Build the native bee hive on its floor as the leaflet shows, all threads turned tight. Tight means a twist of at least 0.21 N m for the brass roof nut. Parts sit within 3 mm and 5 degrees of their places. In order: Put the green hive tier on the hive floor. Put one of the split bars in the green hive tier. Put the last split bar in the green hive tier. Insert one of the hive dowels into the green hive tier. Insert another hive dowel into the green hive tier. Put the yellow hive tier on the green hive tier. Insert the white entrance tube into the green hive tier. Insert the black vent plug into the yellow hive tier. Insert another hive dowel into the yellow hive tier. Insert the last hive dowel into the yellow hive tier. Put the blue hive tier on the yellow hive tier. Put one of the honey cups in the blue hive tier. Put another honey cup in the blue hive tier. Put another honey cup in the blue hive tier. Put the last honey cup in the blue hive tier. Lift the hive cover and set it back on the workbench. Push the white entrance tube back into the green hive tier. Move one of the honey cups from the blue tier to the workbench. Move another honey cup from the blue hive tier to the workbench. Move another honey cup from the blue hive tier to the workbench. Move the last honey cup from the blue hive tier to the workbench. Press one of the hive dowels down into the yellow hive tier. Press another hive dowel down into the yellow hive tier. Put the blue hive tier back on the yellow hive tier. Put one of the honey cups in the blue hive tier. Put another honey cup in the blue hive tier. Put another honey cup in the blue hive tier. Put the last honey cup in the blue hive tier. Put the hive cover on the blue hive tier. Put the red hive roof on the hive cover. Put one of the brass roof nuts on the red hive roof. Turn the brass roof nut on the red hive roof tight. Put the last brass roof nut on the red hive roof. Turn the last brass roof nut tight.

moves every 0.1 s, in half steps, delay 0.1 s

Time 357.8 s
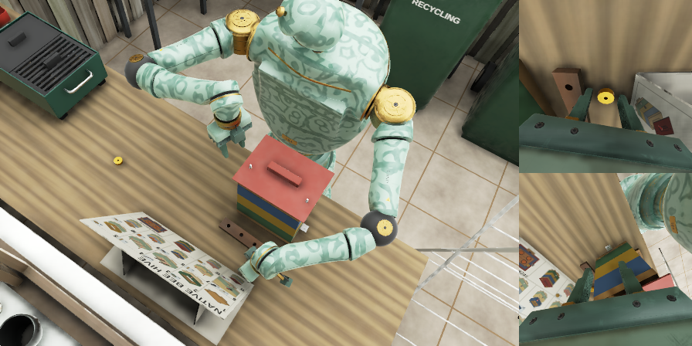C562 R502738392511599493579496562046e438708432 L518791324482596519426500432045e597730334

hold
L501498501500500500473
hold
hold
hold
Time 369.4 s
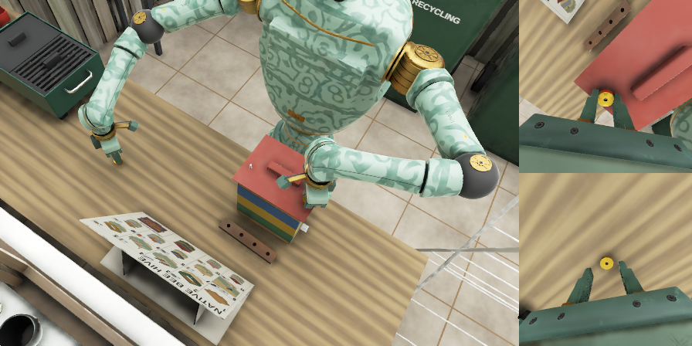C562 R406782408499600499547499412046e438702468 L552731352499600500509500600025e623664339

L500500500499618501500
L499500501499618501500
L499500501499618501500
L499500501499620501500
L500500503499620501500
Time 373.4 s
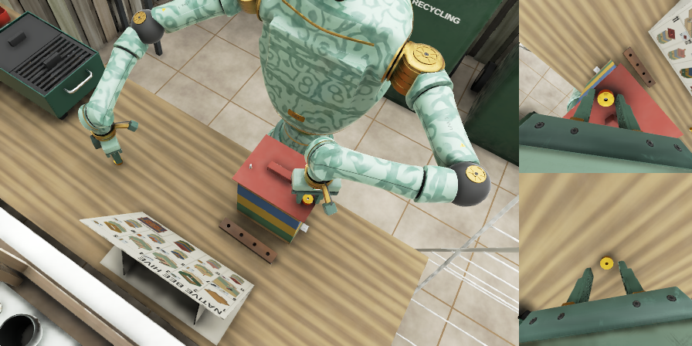C562 R406782408500600499547499412046e438702468 L552731352499600500401499489037e624673338

L500500500500382500500
L500500500501382501500
L501500501501382501500
L501498501501390499500
L500498503501430499500
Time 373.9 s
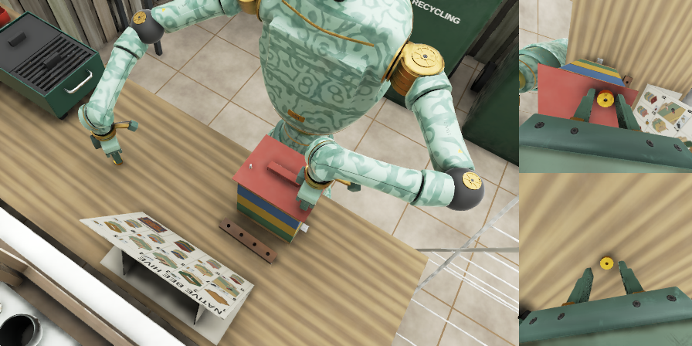C562 R406781408500600499547499412046e438702468 L552731352499600500461499408037e624679339

hold
hold
hold
L500500500500500500482
hold
hold
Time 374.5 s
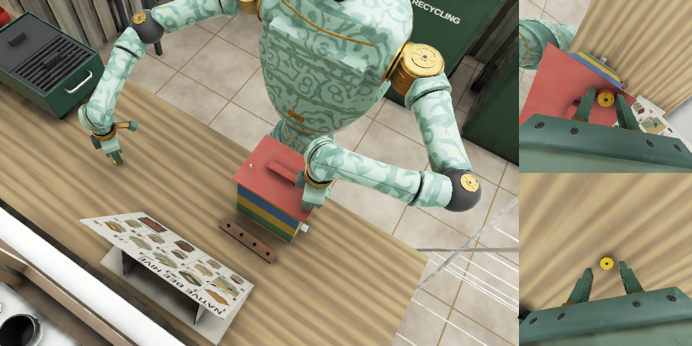C562 R406782408500600499547499412046e438702468 L552731352499600500481500402026e623681339

hold
L501500501500526500492
L501500501499572501500
L501500501499606501500
L503500500499618501500
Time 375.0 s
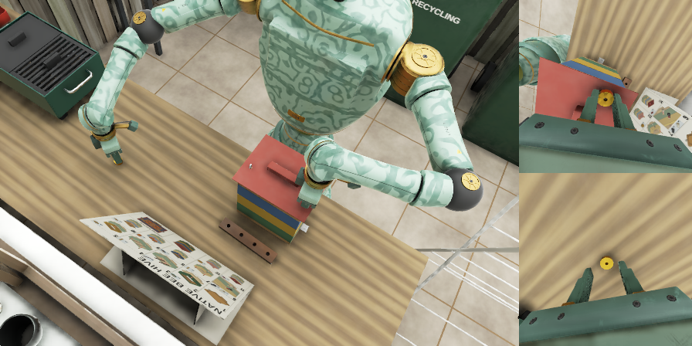C562 R406782407500600499547499412046e438702468 L552731352499600500450500413025e624680339

L503500500499618501500
L503500500497618500500
L503500500499620501500e496470501
L501500499499620501500
L501500499499620501500
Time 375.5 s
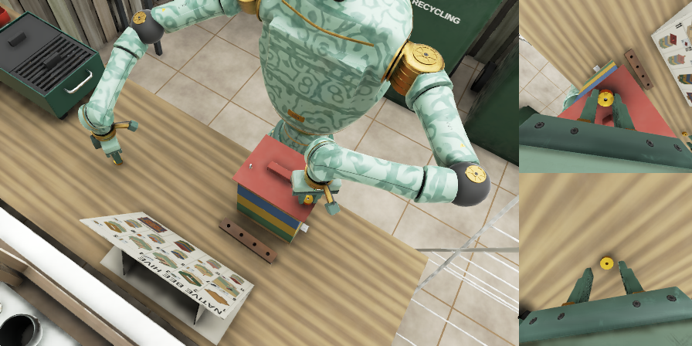C562 R406782408500600499547499412046e438702468 L552731352499600500400499502025e624673338

L501500499499620501500
L501500499499620501500
L500500500499618501500
L500500500499618501500
L500500500499620501500
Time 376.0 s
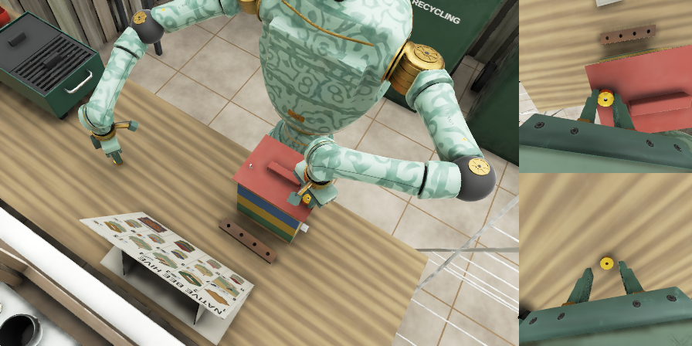C562 R406782408500600499547499412046e438702468 L552731352500600500454500589025e623668339

L500500500499620501500
L500500500500620503500
L500500500500620503500
L500500500499620501500
L500500500499620501500
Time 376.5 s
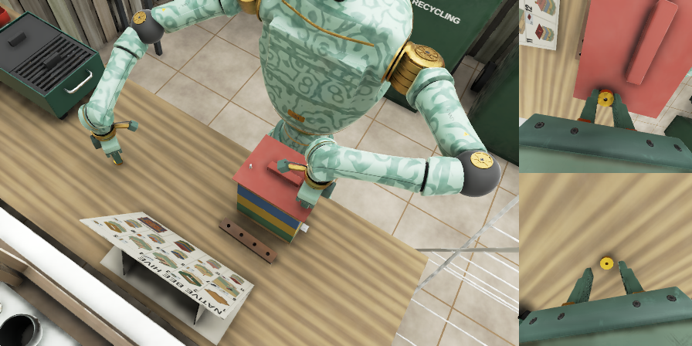C562 R406782408500600499547499412046e438702468 L552731352499600500556500583025e623663339

L501500501499620501500
L501500501499618501500
L501500501499618501500e494478505
L501500501499620501500
L501500501499620501500
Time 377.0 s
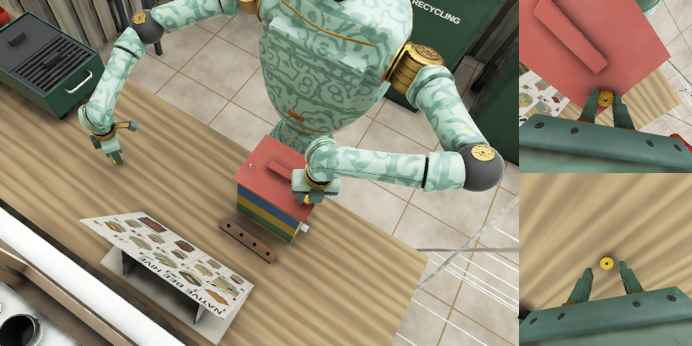C562 R406782407500600499547499412046e438702468 L552731352499600500600501490025e621658340

L501500501499620501500
L501500501500620500500
L501500501500594500500
L501500501500548500500
hold
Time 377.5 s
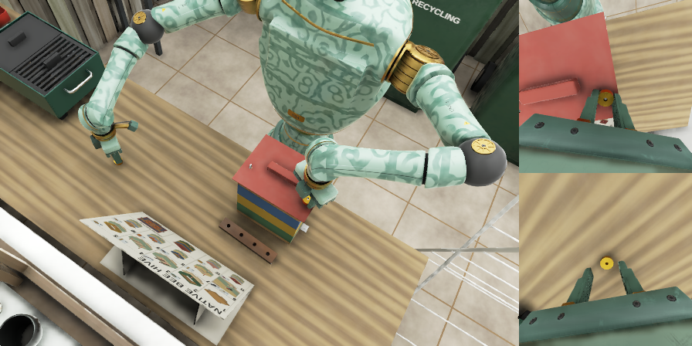C562 R406782408500600499547499412046e438702468 L552731352499600500550500413025e620655341

hold
hold
L501500501500500500512
hold
hold
hold
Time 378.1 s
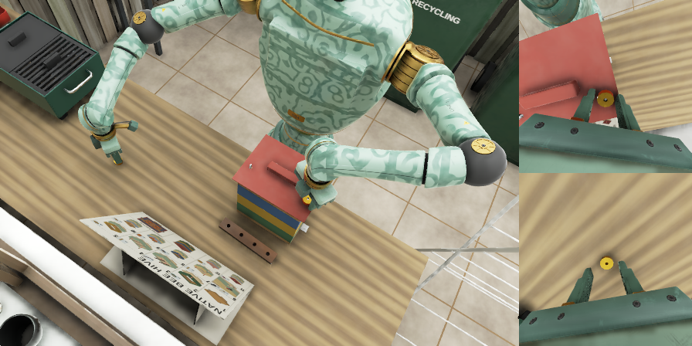C562 R406782407500600499547499412046e438702468 L552731352499600500548500412037e620654341

L500498500500474500500
L500498500500430500500
L501498501500396500500
L503500500500384500500
L501500499500382500500
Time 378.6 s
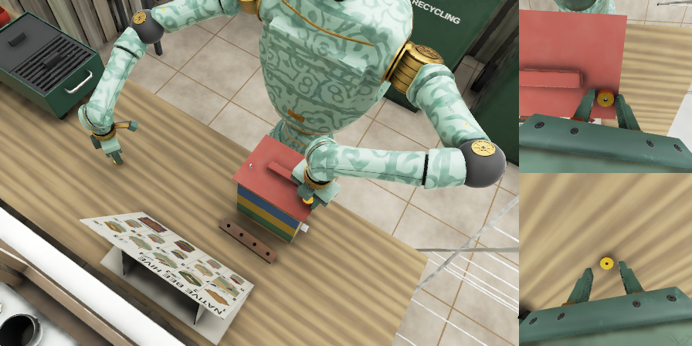C562 R406782408500600499547499412046e438702468 L552731352499600500580500440037e621656340

L500500500500382500500
L500498500500382500500
L501498501500382500500e506512497
L501500501501382501500
L501500501501384501500
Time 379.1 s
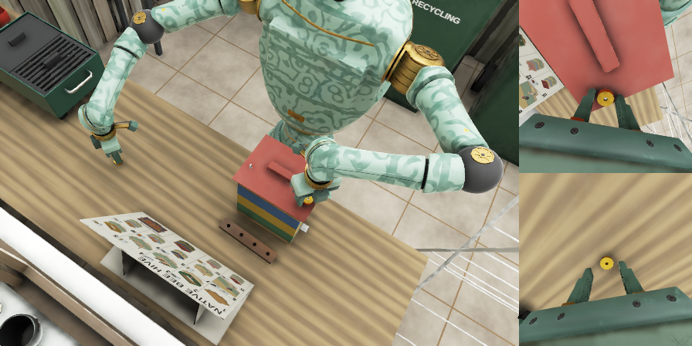C562 R406782408500600499547499412046e438702468 L552731352500600500591501541037e622660340

L500500500500384500500
L500500500501382499500
L501500501500382500500
L501498501500382500500e504512499
L501498501500384500500
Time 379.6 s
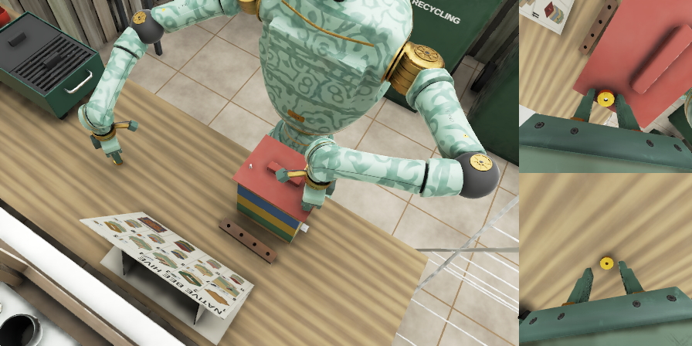C562 R406782408500600499547499412046e438702468 L552731352499600500509500600037e623665339

L500498500500384500500
L500500500500382500500
L501500501500382500500
L501500501501382499500
L501500501500382500500
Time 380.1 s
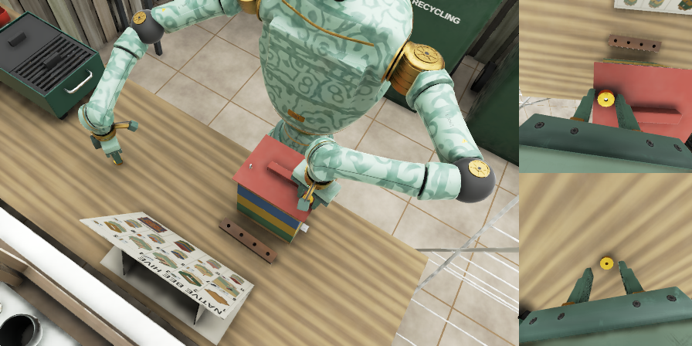C562 R406782407500600499547499412046e438702468 L552731352499600500418499557037e624670339

L500500500500382500500
L500500500500384500500
L501498501500384500500e497516500
L501498501500382500500
L500500500501382501500
